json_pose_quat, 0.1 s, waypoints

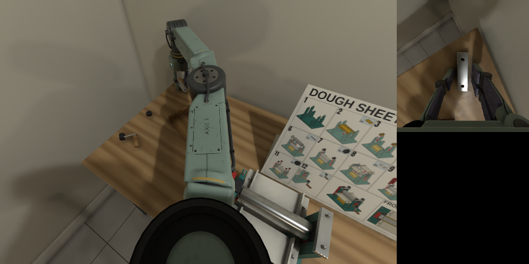R 931 101 822, 1 0 -100, 50 -87 0, 38. Base. Head 2 52. Camera 231 2 1340, 62 2 -79, 3 -100 0
{"arm": {"position": [0.931, 0.101, 0.822], "rotation": [0.000, -0.967, -0.256, -0.003], "gripper": 0.038}, "base": [0.000, 0.000, 0.000], "head": [0.027, 0.907]}

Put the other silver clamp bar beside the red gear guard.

{"arm": {"position": [0.931, 0.102, 0.821], "rotation": [-0.002, -0.968, -0.253, -0.004], "gripper": 0.013}}
